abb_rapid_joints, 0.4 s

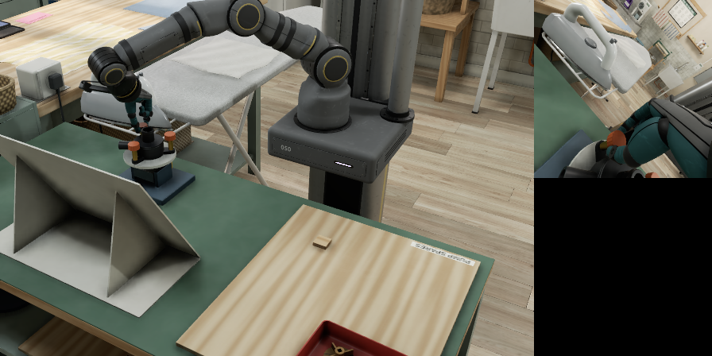R joints 40 50 9 59 -28 102 146, 386 -320 134, 0 0 -100, -100 -6 0, 10, tips 12 23 105, 13 55 105, 5 37 53. Torso joints 575. Base. Camera 1377 570 811, -74 -41 -53, -49 87 1
MoveAbsJ [39.9,50.0,9.2,59.1,-28.2,102.4,146.2], vmax, fine, tool0;
g_MoveTo 10.4;
Set_thumb [11.9,22.9,104.6];
Set_index [12.5,54.5,105.3];
Set_middle [5.0,37.3,53.0];
Set_torso [575.4];
Set_base [0.0,0.0,0.0];

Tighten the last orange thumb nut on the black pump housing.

MoveAbsJ [40.0,47.7,10.4,62.9,-31.0,99.6,142.9], vmax, fine, tool0;
g_MoveTo 11.0;
Set_thumb [12.0,21.9,104.6];
Set_index [12.5,55.9,105.4];
Set_middle [5.0,36.9,53.7];
Set_base [0.0,-0.2,0.0];
